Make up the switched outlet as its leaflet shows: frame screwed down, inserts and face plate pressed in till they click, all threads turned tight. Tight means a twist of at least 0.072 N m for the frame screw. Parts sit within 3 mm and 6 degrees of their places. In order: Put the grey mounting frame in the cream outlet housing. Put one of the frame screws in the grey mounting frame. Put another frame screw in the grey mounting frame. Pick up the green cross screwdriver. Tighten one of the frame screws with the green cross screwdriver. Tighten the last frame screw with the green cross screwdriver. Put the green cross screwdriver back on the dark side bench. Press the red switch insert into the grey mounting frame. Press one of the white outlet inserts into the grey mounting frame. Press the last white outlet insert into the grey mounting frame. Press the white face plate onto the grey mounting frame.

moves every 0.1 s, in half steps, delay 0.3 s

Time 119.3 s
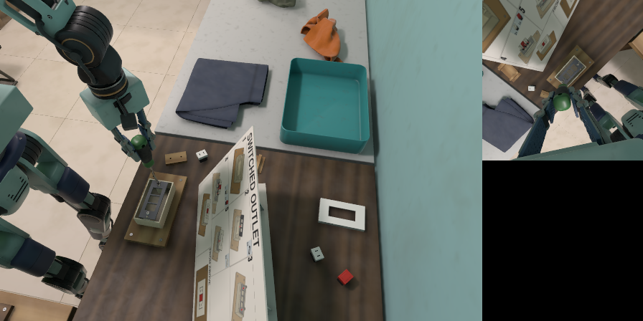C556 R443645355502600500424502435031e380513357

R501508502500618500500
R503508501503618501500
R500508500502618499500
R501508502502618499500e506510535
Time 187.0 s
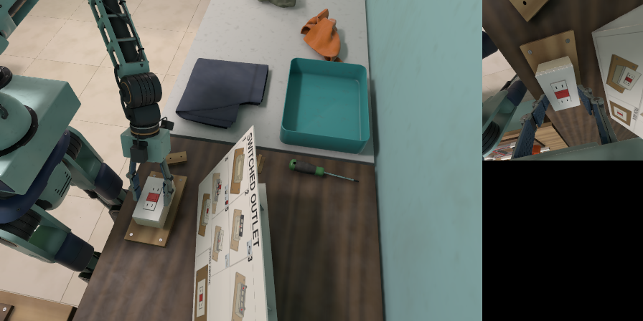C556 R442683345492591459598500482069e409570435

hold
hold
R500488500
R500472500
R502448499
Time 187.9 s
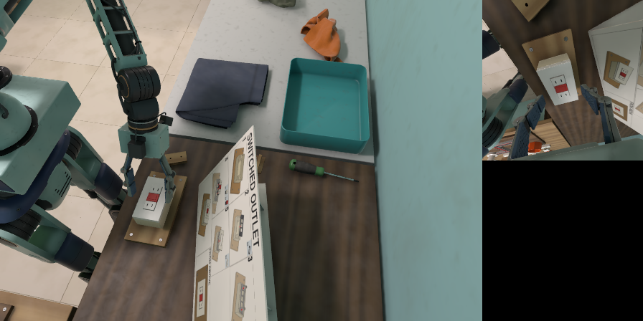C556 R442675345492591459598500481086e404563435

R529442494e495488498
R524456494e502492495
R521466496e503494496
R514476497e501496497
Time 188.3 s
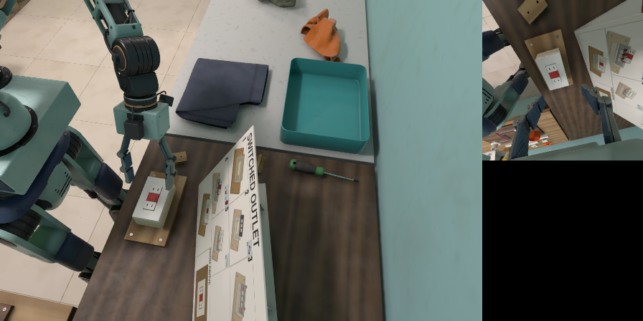C556 R446660345493591459598500481086e401559434

R509486500e500500500
R504494500
hold
hold
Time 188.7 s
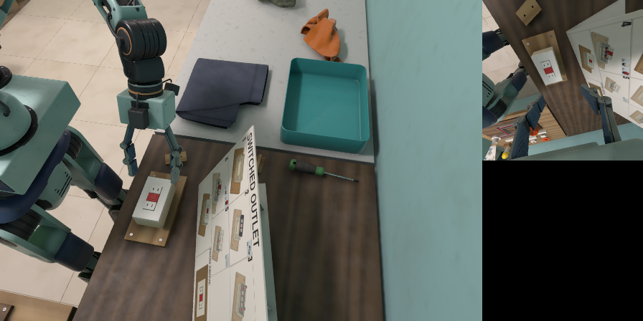C556 R451652344492591459598500481086e401557433

hold
hold
hold
hold
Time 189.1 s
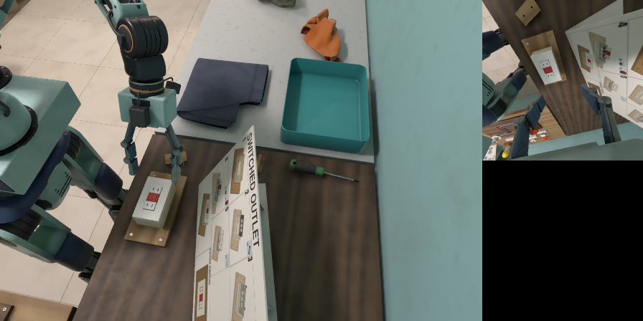C556 R451651344492591459598500481086e401557433

hold
hold
hold
hold
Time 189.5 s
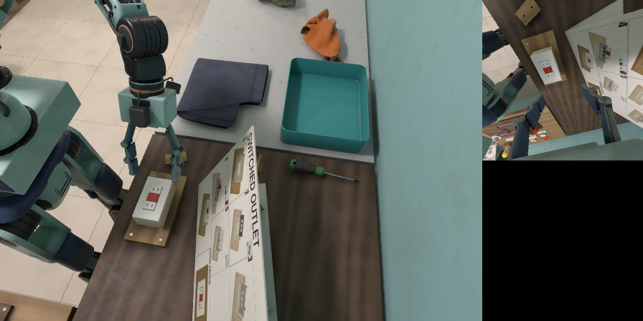C556 R451651344492591459598500481086e401557433

hold
hold
hold
hold
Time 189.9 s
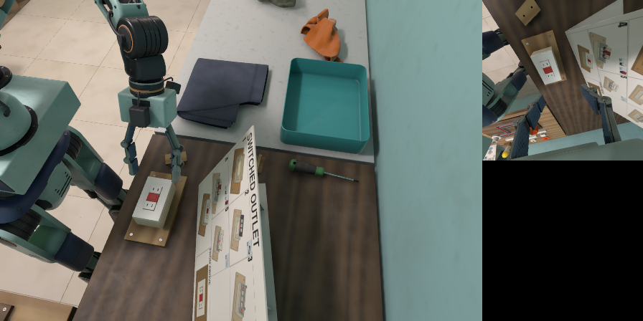C556 R451651344492591459598500481086e401557433

done
